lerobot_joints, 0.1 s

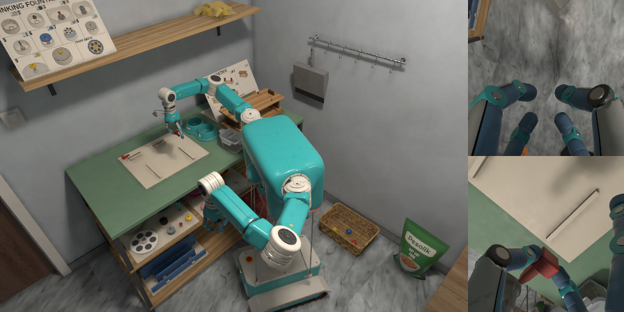R joints 89 92 -68 100 -73 99 7, 431 -441 212, 0 0 -100, -92 -38 0, 17, tips 0 -15 123, 79 0 121, 0 15 122, -75 0 122. L joints 96 79 -60 120 -64 101 -109, 367 272 239, 0 -1 -100, -100 -8 0, 29, tips 0 21 123, 21 0 123, 0 -21 123, -21 0 123. Torso joints 350. Base. Camera 447 1007 1167, -17 -75 -64, -96 28 -7
{"right_j1.pos": 88.8, "right_j2.pos": 92.0, "right_j3.pos": -68.1, "right_j4.pos": 99.6, "right_j5.pos": -73.1, "right_j6.pos": 99.1, "right_j7.pos": 7.1, "right_grip.pos": 13, "right_thumb_x.pos": 0.0, "right_thumb_y.pos": -15.0, "right_thumb_z.pos": 122.9, "right_index_x.pos": 78.6, "right_index_y.pos": 0.0, "right_index_z.pos": 120.9, "right_middle_x.pos": 0.0, "right_middle_y.pos": 15.2, "right_middle_z.pos": 122.4, "right_ring_x.pos": -75.0, "right_ring_y.pos": 0.0, "right_ring_z.pos": 121.5, "left_j1.pos": 96.2, "left_j2.pos": 79.4, "left_j3.pos": -60.4, "left_j4.pos": 119.8, "left_j5.pos": -64.1, "left_j6.pos": 100.7, "left_j7.pos": -109.4, "left_grip.pos": 23, "left_thumb_x.pos": 0.0, "left_thumb_y.pos": 21.0, "left_thumb_z.pos": 123.0, "left_index_x.pos": 21.2, "left_index_y.pos": 0.0, "left_index_z.pos": 123.0, "left_middle_x.pos": 0.0, "left_middle_y.pos": -21.0, "left_middle_z.pos": 123.4, "left_ring_x.pos": -21.3, "left_ring_y.pos": 0.0, "left_ring_z.pos": 123.2, "t1.pos": 350.0, "forward.pos": 0.0, "left.pos": 0.0, "turn_left.pos": 0.0}

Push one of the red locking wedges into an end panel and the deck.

{"right_j1.pos": 88.8, "right_j2.pos": 92.0, "right_j3.pos": -68.2, "right_j4.pos": 99.6, "right_j5.pos": -73.1, "right_j6.pos": 99.1, "right_j7.pos": 7.0, "right_grip.pos": 1, "right_thumb_x.pos": 0.0, "right_thumb_y.pos": -4.3, "right_thumb_z.pos": 117.0, "right_index_x.pos": 78.3, "right_index_y.pos": 0.0, "right_index_z.pos": 121.0, "right_middle_x.pos": 0.0, "right_middle_y.pos": 0.1, "right_middle_z.pos": 114.3, "right_ring_x.pos": -75.7, "right_ring_y.pos": 0.0, "right_ring_z.pos": 121.5, "left_j1.pos": 96.2, "left_j2.pos": 79.4, "left_j3.pos": -60.4, "left_j4.pos": 119.7, "left_j5.pos": -64.1, "left_j6.pos": 100.7, "left_j7.pos": -109.4, "left_grip.pos": 23, "left_thumb_x.pos": 0.0, "left_thumb_y.pos": 20.6, "left_thumb_z.pos": 123.0, "left_index_x.pos": 21.6, "left_index_y.pos": 0.0, "left_index_z.pos": 122.8, "left_middle_x.pos": 0.0, "left_middle_y.pos": -20.9, "left_middle_z.pos": 123.4, "left_ring_x.pos": -22.2, "left_ring_y.pos": 0.0, "left_ring_z.pos": 123.0, "t1.pos": 350.0, "forward.pos": -0.8, "left.pos": 0.2, "turn_left.pos": -0.2}
